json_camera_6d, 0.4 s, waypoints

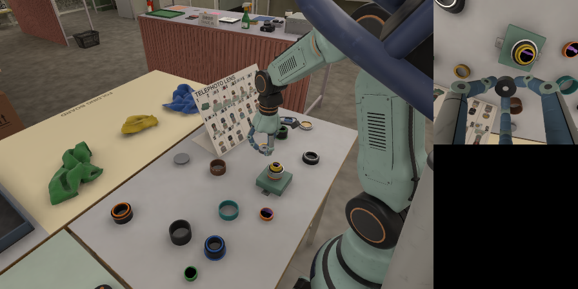R 166 12 914, 3 78 62, -75 43 -50, 34, tips 0 -25 145, 21 12 145, -21 12 145. Base. Camera 701, -4 -79 -62
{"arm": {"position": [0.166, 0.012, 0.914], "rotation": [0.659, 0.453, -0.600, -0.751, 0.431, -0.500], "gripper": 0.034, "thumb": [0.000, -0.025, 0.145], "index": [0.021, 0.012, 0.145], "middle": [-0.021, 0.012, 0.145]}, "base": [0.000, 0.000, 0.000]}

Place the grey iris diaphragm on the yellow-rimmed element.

{"arm": {"position": [0.199, 0.047, 0.880], "rotation": [0.701, 0.419, -0.578, -0.713, 0.453, -0.536], "gripper": 0.019, "thumb": [0.000, -0.020, 0.143], "index": [0.015, 0.009, 0.142], "middle": [-0.015, 0.008, 0.142]}, "base": [0.000, 0.000, 0.000]}
